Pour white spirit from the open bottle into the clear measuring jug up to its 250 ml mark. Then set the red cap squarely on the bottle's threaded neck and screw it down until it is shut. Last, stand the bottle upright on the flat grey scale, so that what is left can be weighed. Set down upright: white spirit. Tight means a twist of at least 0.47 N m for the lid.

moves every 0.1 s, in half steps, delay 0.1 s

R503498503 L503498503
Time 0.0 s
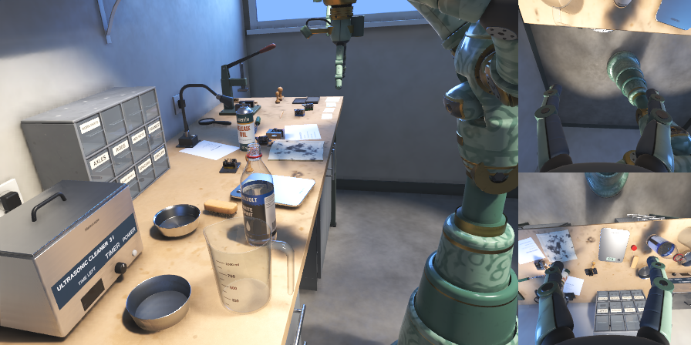C524 R543518499500600500474500403083t500451596i500549597e599489526 L533532413500600500526500597083t500550596i500451597e582506377

R503504503e489516505 L503502503e492512501
R503516501e476544520 L503514501e483538497
R503528501e467570524 L503528501e479560497
R502540504e466584522 L501540502e477572497
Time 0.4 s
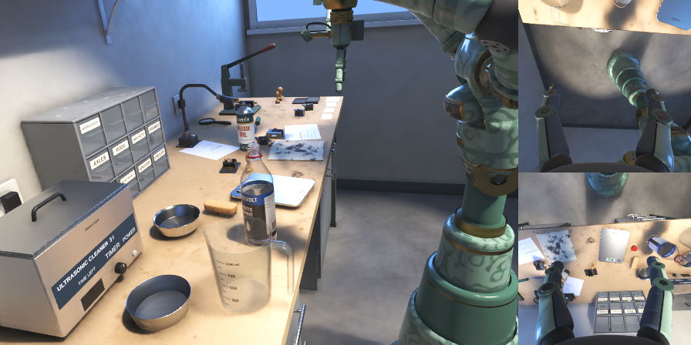C524 R543522498500600500474500403083t500450596i500549597e595498529 L533536413500600500526500597083t500550596i500451597e579513376

R503550503e467588519 L503550503e479578497
R505550502e474580514 L505548502e481572498
R504546500e477572508 L504544500e485564500
R504540500e479566503 L503540501e486558502
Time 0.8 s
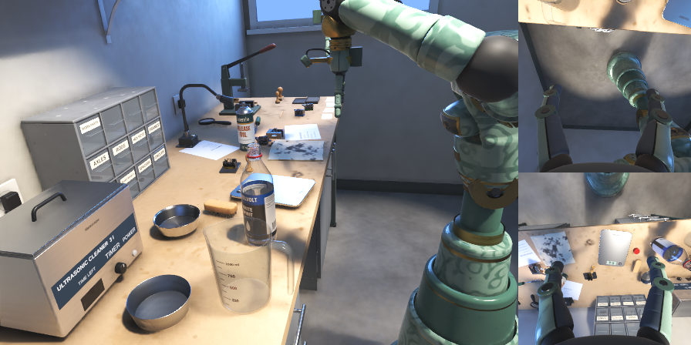C524 R543532499500600500474500403083t500450596i500549597e591511533 L533545414500600500526500597083t500550596i500451597e577526375

R503538503e485558500 L503538501e488552503
R503540503e489552500 L503538503e490548502
R503538501e493544499 L503536503e493542503
R504538500e494542501 L503538503e495540502
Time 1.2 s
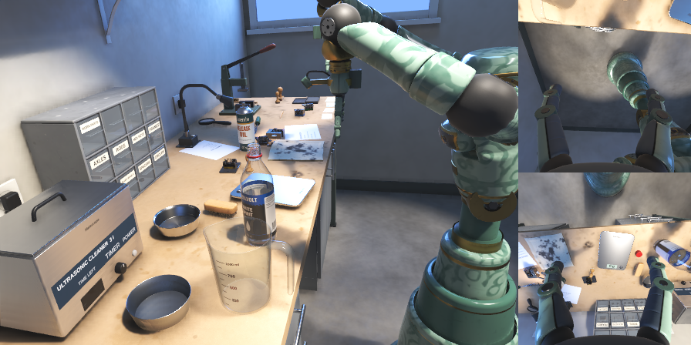C524 R543542499500600500474500403083t500450596i500549597e588526534 L533556414500600500526500597083t500550596i500451597e574540375

R505538502e495542502 L504538500e496540502
R505536502e496540500 L504534500e496538502
R505528502e496536495 L505526502e494536505
R505514502e498522495 L503514503e494522505
